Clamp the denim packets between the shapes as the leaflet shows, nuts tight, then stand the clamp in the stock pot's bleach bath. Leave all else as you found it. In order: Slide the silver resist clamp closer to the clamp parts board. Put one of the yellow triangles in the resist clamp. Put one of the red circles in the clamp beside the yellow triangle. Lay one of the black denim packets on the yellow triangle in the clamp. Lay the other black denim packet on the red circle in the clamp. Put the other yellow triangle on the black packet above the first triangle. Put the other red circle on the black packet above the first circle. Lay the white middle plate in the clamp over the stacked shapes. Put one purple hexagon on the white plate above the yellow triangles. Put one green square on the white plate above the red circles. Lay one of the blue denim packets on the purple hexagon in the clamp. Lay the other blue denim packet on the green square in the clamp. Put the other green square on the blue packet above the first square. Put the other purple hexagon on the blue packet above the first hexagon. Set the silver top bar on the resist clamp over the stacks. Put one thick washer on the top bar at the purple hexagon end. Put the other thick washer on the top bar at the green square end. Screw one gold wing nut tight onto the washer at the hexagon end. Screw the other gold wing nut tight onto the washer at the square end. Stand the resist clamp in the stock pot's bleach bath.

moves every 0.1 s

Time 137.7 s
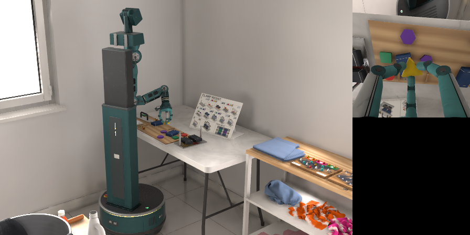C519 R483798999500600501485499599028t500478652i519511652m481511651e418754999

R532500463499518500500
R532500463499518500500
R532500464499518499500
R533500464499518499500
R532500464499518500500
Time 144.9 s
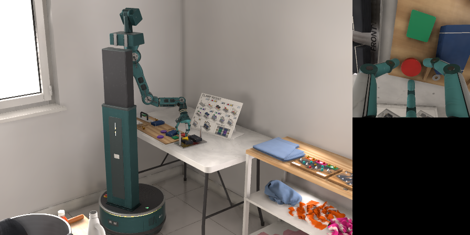C519 R517821999500600500465500594061t500461652i534519652m466520653e447750999

hold
hold
hold
hold
R500501500
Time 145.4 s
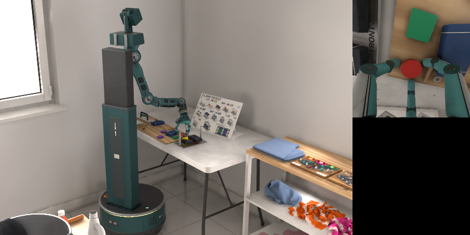C519 R517822999501600500465500594061t500461652i534519652m466519653e447751999

Rt500501500i499499500m501499500
Rt500505500i496498500m505497500
hold
Rt500505500i496498500
Rt500505500i496498500m505497500
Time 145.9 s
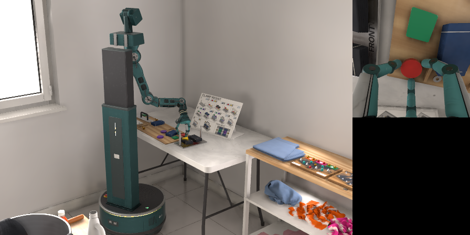C519 R517822999501600500465500594051t500467652i530517652m470517653e447750999

Rt500505500i496498500
Rt500505500i496498500m504497500
Rt500499500i501500500m501499500
Rt500504498i495497498m505497498
Rt500508497i490494496m510495496
Rt500511496i486492495m513493495
hold
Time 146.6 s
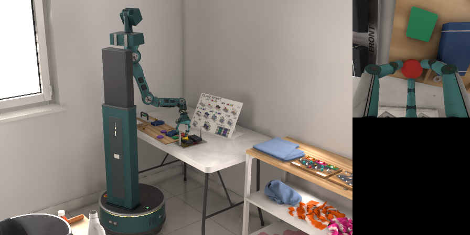C519 R517822999500600500465500594045t500470652i528516652m474515652e447750999

hold
Ri488493496
hold
R501498499
R504492495500497500500
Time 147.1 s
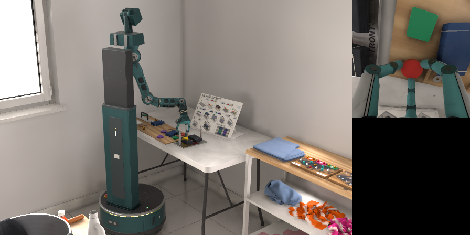C519 R517821999500600500465500594045t500470652i528516652m474515652e447750999

R507485490500494500500
R510478485500490500500
R513474480500487500500
R516477476500486500500
R519483472500486500500
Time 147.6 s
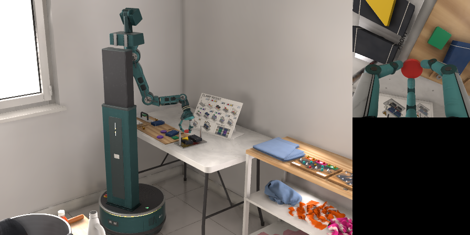C519 R524810999500600500446500584045t500470652i528516652m474515652e448750999

R522490468500485500500
R523494465500485500500
R522494466500486499500
R519493470500488499500
R515493478500490499500
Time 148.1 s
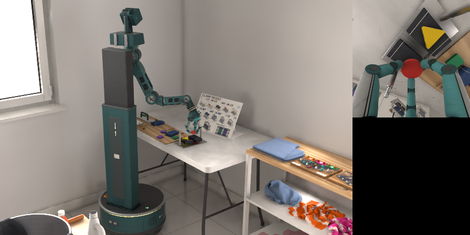C519 R536806999500600501426500568045t500470652i528516652m474515652e457747999

R509495486499493500500
R504498493499497500500
hold
hold
R499508503
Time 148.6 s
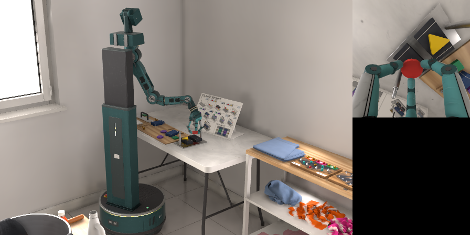C519 R538805999500600500424500564045t500470652i528516652m474515652e459746999

R500516504
R500519503
R500515501
R500509501
R500503500
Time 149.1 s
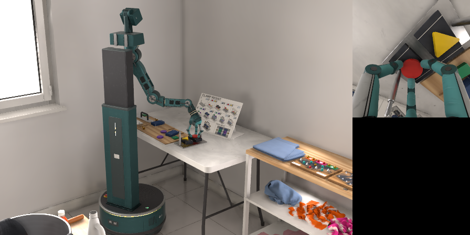C519 R538813999500600500424500564045t500470652i528516652m474515652e459746999

hold
R499500500
hold
hold
Rt500505498i494496498m506497498
Rt500500499i499500500m501500500
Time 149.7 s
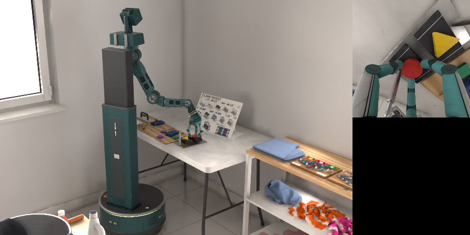C519 R538813999500600500424500565045t500470652i528516652m474515652e459746999

Rt500499500i501500500m499500500
Rt500499500i501501500m499501500
Rt500498500i502501500m498501500
Rt500497500i502501500m498501500
Rt500497500i503502500m497502500
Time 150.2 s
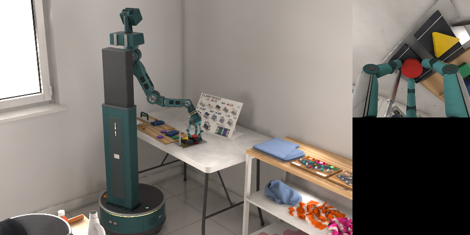C519 R538813999500600500424500565052t500466652i531518652m471517652e459746999

Rt500497500i502501500m497502500
Rt500497500i501500500m497502500
hold
R500496500
R500490500
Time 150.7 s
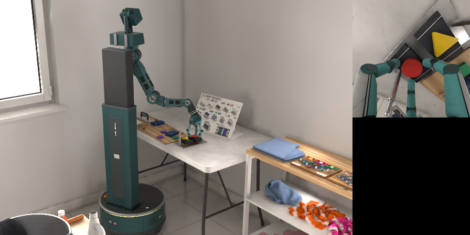C519 R538812999500600500424500564058t500463652i532519652m468518652e459746999

R500486500
R500486500
R500489500
hold
hold
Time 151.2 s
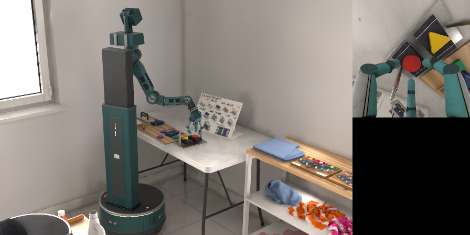C519 R537807999500600500424500564058t500463652i532519652m468519652e459746999

hold
R494500507500498500500t500504500i496498500m504498500
R487500514500496500500
R478501524500493500500i496498500m504498500
R471501531500491500500t500500501i499500500m501499500
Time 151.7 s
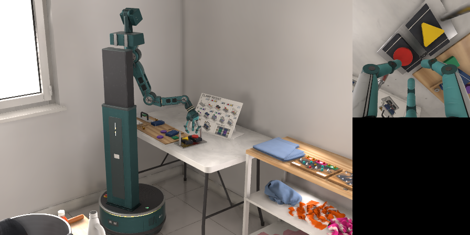C519 R531807999501600500419501558050t500467652i529517652m472516652e452749999

R466501536500489500500t500506499i492495498m508495498
R464501538500488500500t500501500i499499500m501499500
R463502539501488501500t500505498i494496498m506496498
R463502540501488501500t500499501i502501501m497501501
R464502539501488500500
